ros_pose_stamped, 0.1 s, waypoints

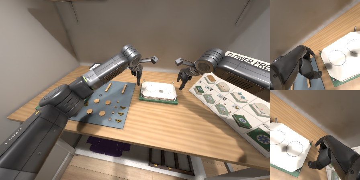R 624 -276 101, 3 7 -100, 99 -17 1, 42, tips 15 7 124, 15 86 125, 6 44 74, -10 40 66, -21 39 59. L 667 -32 102, 0 -7 -100, -99 17 -1, 42, tips 15 -8 124, 15 -86 125, 6 -44 74, -10 -41 66, -21 -39 60. Base. Head 0 30. Camera 181 -4 433, 76 0 -65, 0 -100 0
right_pose: {position: {x: 0.6242, y: -0.2756, z: 0.1012}, orientation: {x: -0.763, y: -0.645, z: -0.032, w: 0.018}}
right_gripper: {position: 0.0424}
right_thumb: {thumb_x: 0.0149, thumb_y: 0.0073, thumb_z: 0.1240}
right_index: {index_x: 0.0150, index_y: 0.0858, index_z: 0.1253}
right_middle: {middle_x: 0.0062, middle_y: 0.0437, middle_z: 0.0740}
right_ring: {ring_x: -0.0100, ring_y: 0.0399, ring_z: 0.0658}
right_little: {little_x: -0.0214, little_y: 0.0387, little_z: 0.0592}
left_pose: {position: {x: 0.6667, y: -0.0319, z: 0.1018}, orientation: {x: 0.644, y: -0.764, z: 0.027, w: 0.023}}
left_gripper: {position: 0.0421}
left_thumb: {thumb_x: 0.0152, thumb_y: -0.0076, thumb_z: 0.1240}
left_index: {index_x: 0.0148, index_y: -0.0859, index_z: 0.1253}
left_middle: {middle_x: 0.0061, middle_y: -0.0436, middle_z: 0.0742}
left_ring: {ring_x: -0.0095, ring_y: -0.0407, ring_z: 0.0657}
left_little: {little_x: -0.0212, little_y: -0.0390, little_z: 0.0595}
base: {forward: 0.0000, left: 0.0000, turn_left: 0.000}
head: {pan: 0.001, tilt: 0.517}

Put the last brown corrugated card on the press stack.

right_pose: {position: {x: 0.6257, y: -0.2727, z: 0.1010}, orientation: {x: -0.762, y: -0.646, z: -0.029, w: 0.017}}
right_gripper: {position: 0.0419}
right_thumb: {thumb_x: 0.0151, thumb_y: 0.0073, thumb_z: 0.1240}
right_index: {index_x: 0.0148, index_y: 0.0857, index_z: 0.1253}
right_middle: {middle_x: 0.0062, middle_y: 0.0437, middle_z: 0.0739}
right_ring: {ring_x: -0.0101, ring_y: 0.0399, ring_z: 0.0650}
right_little: {little_x: -0.0211, little_y: 0.0387, little_z: 0.0593}
left_pose: {position: {x: 0.6677, y: -0.0290, z: 0.1004}, orientation: {x: 0.643, y: -0.765, z: 0.026, w: 0.024}}
left_gripper: {position: 0.0415}
left_thumb: {thumb_x: 0.0154, thumb_y: -0.0087, thumb_z: 0.1240}
left_index: {index_x: 0.0147, index_y: -0.0860, index_z: 0.1253}
left_middle: {middle_x: 0.0061, middle_y: -0.0436, middle_z: 0.0743}
left_ring: {ring_x: -0.0096, ring_y: -0.0408, ring_z: 0.0649}
left_little: {little_x: -0.0208, little_y: -0.0391, little_z: 0.0589}
base: {forward: 0.0274, left: 0.0622, turn_left: 0.053}
head: {pan: -0.003, tilt: 0.517}
